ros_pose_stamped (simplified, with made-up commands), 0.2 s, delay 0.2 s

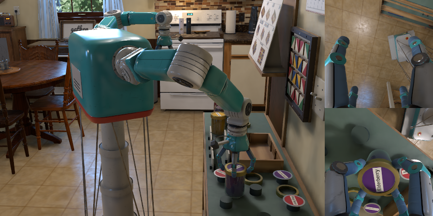R 279 -495 103, 0 -1 -100, 63 78 0, 66, tips 0 -39 122, 39 0 122, 0 40 122, -40 0 122. L 389 343 308, 0 0 -100, 53 -85 0, 126, tips 0 73 123, 73 0 123, 0 -73 123, -73 0 123. Base. Camera -349 -1399 687, 36 87 -32, 92 -39 -2
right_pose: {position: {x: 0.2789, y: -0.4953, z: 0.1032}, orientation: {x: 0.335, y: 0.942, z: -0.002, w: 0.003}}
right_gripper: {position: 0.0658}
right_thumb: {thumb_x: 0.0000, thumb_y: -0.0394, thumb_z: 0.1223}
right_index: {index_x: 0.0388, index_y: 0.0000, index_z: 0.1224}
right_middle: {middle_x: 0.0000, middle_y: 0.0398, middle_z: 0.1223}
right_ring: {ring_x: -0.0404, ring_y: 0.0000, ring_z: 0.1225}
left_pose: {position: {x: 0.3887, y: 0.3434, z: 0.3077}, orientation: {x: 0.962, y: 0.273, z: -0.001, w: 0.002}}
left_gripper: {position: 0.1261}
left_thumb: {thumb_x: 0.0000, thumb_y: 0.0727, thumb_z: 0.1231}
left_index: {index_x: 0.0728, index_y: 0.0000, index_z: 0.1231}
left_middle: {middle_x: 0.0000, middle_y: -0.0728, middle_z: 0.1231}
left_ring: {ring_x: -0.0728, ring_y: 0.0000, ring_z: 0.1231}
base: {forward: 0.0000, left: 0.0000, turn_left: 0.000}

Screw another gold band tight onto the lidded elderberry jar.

right_pose: {position: {x: 0.2800, y: -0.4965, z: 0.1020}, orientation: {x: 0.315, y: 0.949, z: 0.002, w: 0.003}}
right_gripper: {position: 0.0509}
right_thumb: {thumb_x: 0.0000, thumb_y: -0.0206, thumb_z: 0.1177}
right_index: {index_x: 0.0119, index_y: 0.0000, index_z: 0.1142}
right_middle: {middle_x: 0.0000, middle_y: 0.0126, middle_z: 0.1141}
right_ring: {ring_x: -0.0126, ring_y: 0.0000, ring_z: 0.1148}
left_pose: {position: {x: 0.3895, y: 0.3421, z: 0.3079}, orientation: {x: 0.962, y: 0.273, z: -0.002, w: 0.001}}
